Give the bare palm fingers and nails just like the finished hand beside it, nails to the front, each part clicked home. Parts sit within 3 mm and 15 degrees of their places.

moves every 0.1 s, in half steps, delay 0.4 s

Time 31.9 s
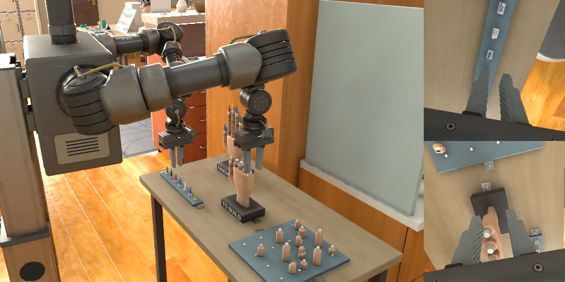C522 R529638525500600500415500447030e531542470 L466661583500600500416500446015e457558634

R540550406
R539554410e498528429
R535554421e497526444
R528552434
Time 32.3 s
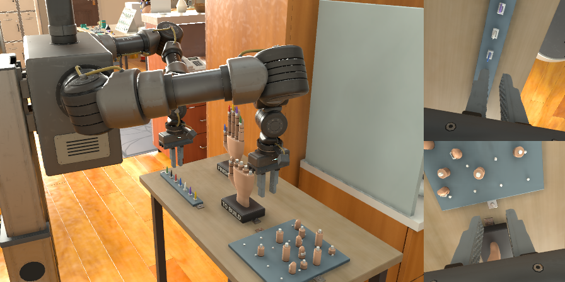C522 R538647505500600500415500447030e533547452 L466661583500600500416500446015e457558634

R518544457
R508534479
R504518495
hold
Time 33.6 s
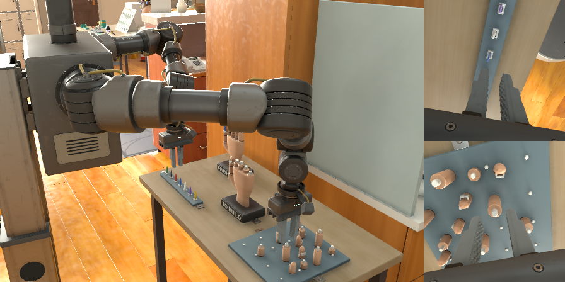C522 R548665481500600500415500447030e533558435 L466661583500600500416500446015e457558633

L500518500
L499506497
R498500499
L500500500501500498497
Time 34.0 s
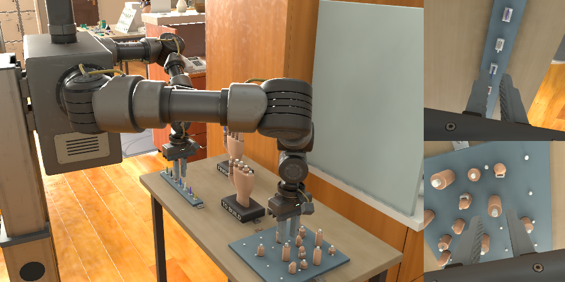C522 R548665481500600500415500447030e533558435 L468673583499600500415499448015e458568632

hold
hold
hold
L500500500500500500497
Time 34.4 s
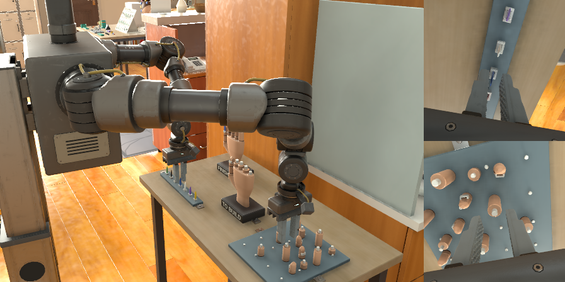C522 R548665481500600500415500447030e533558435 L468676583500600500415500448015e458571632

hold
L500500500500500500497
hold
hold
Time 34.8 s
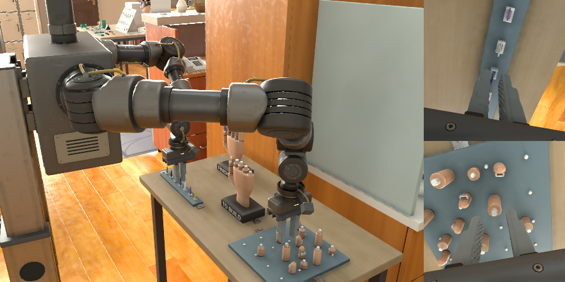C522 R548665481500600500415500447030e533558435 L468676583500600500415500448012e458571632

hold
L500474500
L505446498500500500496
Re500502500 L521422489e515432488
L540418476503500499500e525428473
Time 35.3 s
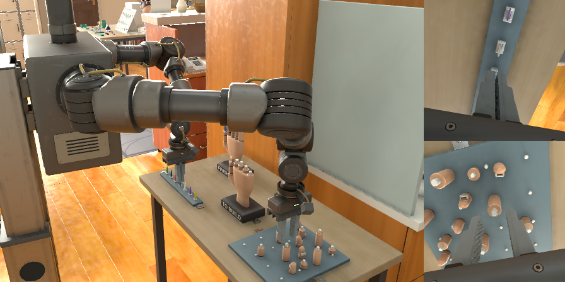C522 R548665481500600500415500447030e533558435 L468676583500600500415500448002e458571632

L559416466503500497509e533424457
L567420461503500497500
L569428461503500497500
L571428462502500494500
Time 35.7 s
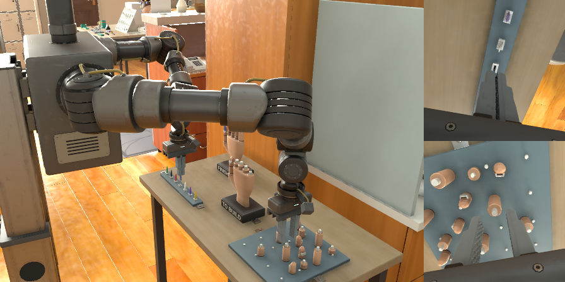C522 R548665482500600500415500447030e533558435 L470667582501600500415500448001e458563632

L574430461502498494500
L572432460502498494500
L575434457
L575438457503500497500
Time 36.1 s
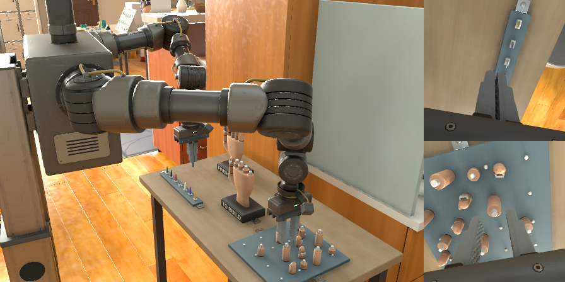C522 R548665481500600500415500447030e533558435 L483651575503600502415503448002e465549623

L572446460504500495500
L564458464e515468442
L545482476501500496500e511484457
L526504488e509502476
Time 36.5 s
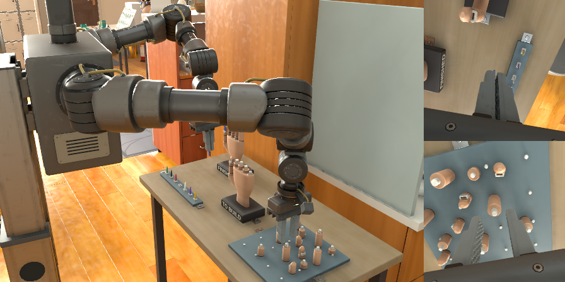C522 R548665481500600500415500447030e533558435 L498637567506600503415507447002e469540612

L510510495e507512492
Le503506499
hold
hold
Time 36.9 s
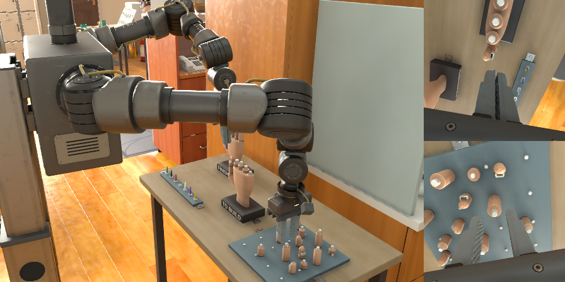C522 R548665481500600500415500447030e533558435 L510628560508600505415510447002e472534601

hold
hold
L503522503500500500507
L505542504
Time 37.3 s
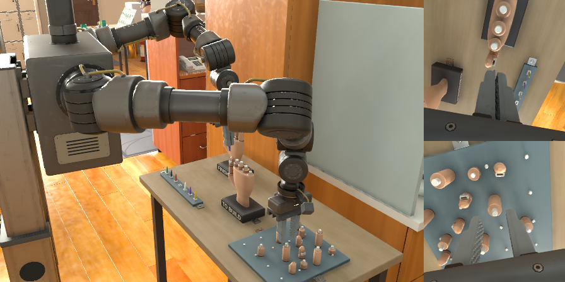C522 R548665482500600500415500447030e533558435 L512630559509599505416510447002e473535600

L506544502
L506530502
L502520501
L499514502
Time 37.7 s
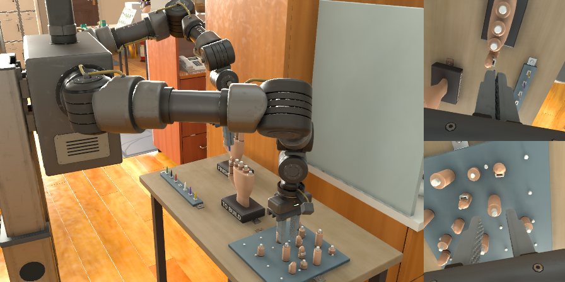C522 R548665481500600500415500447030e533558435 L512631559509599506416510447002e473536600

L499510502
L501506503
L502504501
hold
